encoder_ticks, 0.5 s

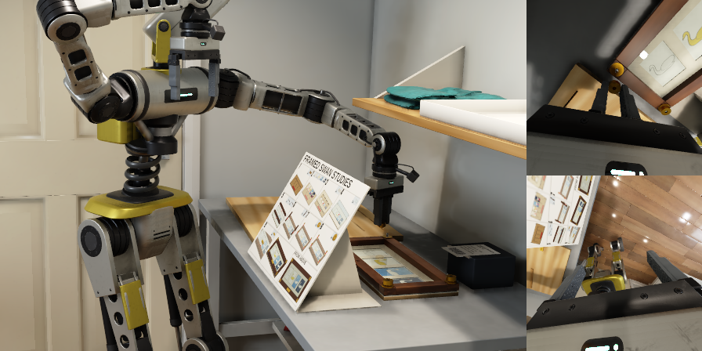R joints 147 44 -106 114 -44 97 -113, 303 -157 435, 0 0 -100, 0 -100 0, 110. L joints 70 59 -84 78 -98 77 8, 484 392 73, 0 0 -100, -20 -98 0, 21. Torso joints 451. Base. Camera 1465 -1404 600, -60 77 -20, 79 62 3
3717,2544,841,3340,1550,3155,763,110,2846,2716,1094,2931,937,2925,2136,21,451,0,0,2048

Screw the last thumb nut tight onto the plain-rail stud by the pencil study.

3718,2544,842,3341,1550,3154,764,110,2848,2667,1096,2861,937,2924,2113,12,451,0,0,2048
